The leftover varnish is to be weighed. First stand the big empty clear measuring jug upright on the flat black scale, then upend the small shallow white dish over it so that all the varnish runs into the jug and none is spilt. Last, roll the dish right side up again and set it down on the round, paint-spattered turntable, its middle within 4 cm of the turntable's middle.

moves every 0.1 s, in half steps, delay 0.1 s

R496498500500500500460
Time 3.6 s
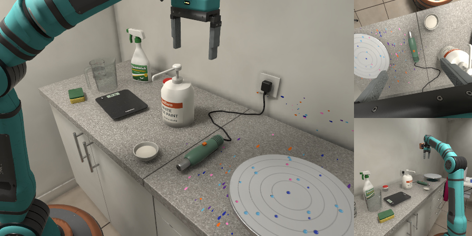C533 R508554407500600500431500572110

R487500508500500498460
R473504525502498496460
R452510551505496495460
R431518574509494493475
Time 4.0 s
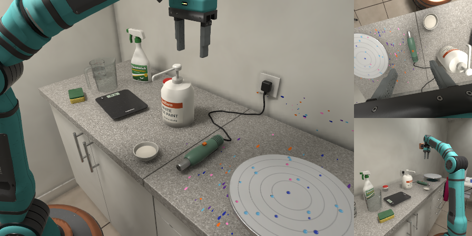C533 R505555410501600501430500572048

R414524590511494491500
R405528599511492489500
R401528605511492489500
R402528607511492489500
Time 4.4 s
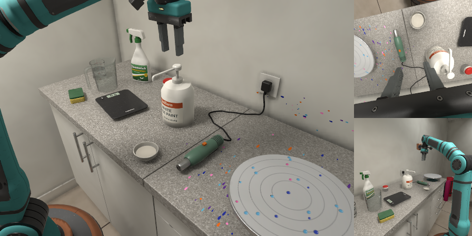C533 R491560426506600507428500569044

R402528607513492490500
R401528605513492490500
R401528605513492490500
R401528605513492490500
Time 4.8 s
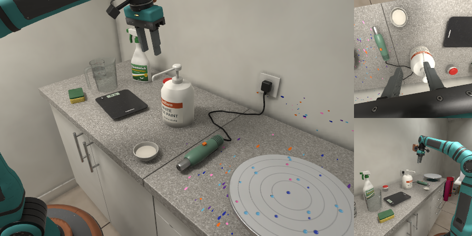C533 R474565444512598514424500566044

R402528607513492490500
R400528607513492490500
R400528607513492490500
R401528605513492492500
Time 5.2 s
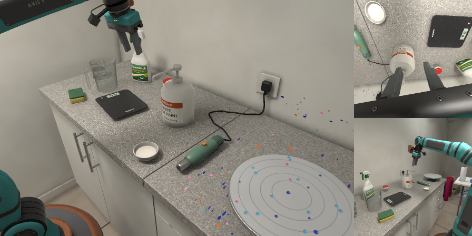C533 R458570461517596521422501562044

R403528605513492492500
R403528605513492492500
R402528607513492490500
R401526605513492490500
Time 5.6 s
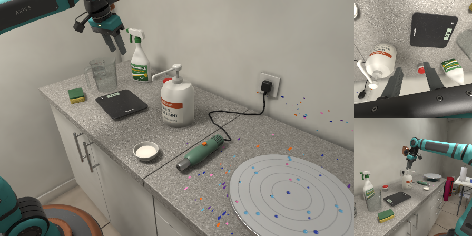C533 R442575479522594528419501559044

R400526607513492490500
R403528605513492492500
R402528607513492492500
R403528605513492492500
